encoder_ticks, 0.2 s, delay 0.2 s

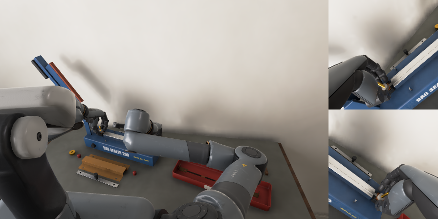R joints 63 48 -62 126 40 -104 96, 529 -56 98, 3 -2 -100, 96 -27 3, 22, tips 17 27 123, 25 65 124, 6 67 124, -13 40 64. L joints 39 62 -34 120 53 -72 35, 598 185 98, 5 2 -100, -94 34 -4, 20, tips 16 -29 123, 25 -66 125, 6 -65 124, -13 -40 64. Torso joints 530. Camera -93 -185 673, 83 9 -55, 10 -99 -2
2761,2594,1340,3487,2498,865,3142,22,17,27,123,25,65,124,6,67,124,-13,40,64,2493,2757,1665,3409,2646,1227,2446,20,16,-29,123,25,-66,125,6,-65,124,-13,-40,64,530

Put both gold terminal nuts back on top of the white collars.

2777,2593,1366,3487,2525,846,3131,29,17,21,123,26,72,124,6,72,124,-13,40,66,2513,2764,1682,3414,2674,1203,2445,26,16,-23,123,25,-70,125,6,-70,124,-13,-40,67,531
